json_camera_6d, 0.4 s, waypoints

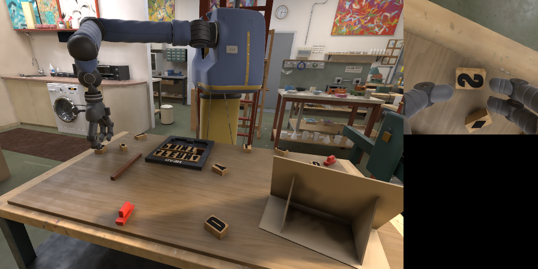R -413 37 800, -2 93 37, -9 -37 92, 47, tips 0 -36 159, 15 34 160, -15 34 160. Base. Camera 1266, 3 -93 -36
{"arm": {"position": [-0.413, 0.037, 0.800], "rotation": [-0.995, 0.013, -0.095, -0.093, -0.370, 0.924], "gripper": 0.047, "thumb": [0.000, -0.036, 0.159], "index": [0.015, 0.034, 0.160], "middle": [-0.015, 0.034, 0.160]}, "base": [0.000, 0.000, 0.000]}

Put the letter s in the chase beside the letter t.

{"arm": {"position": [-0.421, 0.041, 0.800], "rotation": [-0.994, 0.007, -0.105, -0.100, -0.367, 0.925], "gripper": 0.048, "thumb": [0.000, -0.036, 0.159], "index": [0.015, 0.034, 0.160], "middle": [-0.015, 0.034, 0.160]}, "base": [0.000, 0.000, 0.000]}
